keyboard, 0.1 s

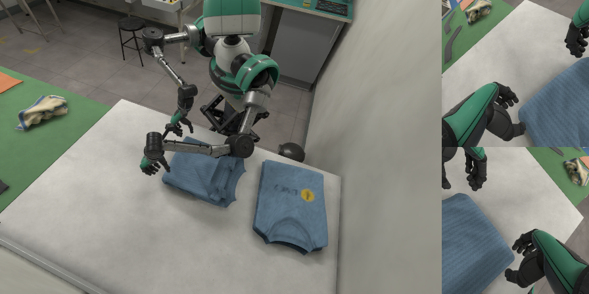R -112 773 632, 40 91 -10, -92 40 -4, 42, tips 15 18 124, 21 75 126, 4 76 126, -13 76 122, -28 78 109. L -186 763 426, 36 93 -10, 85 -37 -38, 43, tips 14 -18 124, 21 -76 125, 4 -76 125, -13 -77 122, -28 -78 110. Base. Camera 856, 6 81 58, 100 -7 0

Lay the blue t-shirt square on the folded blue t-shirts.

R> f3 e3 L> d1 f3 q1
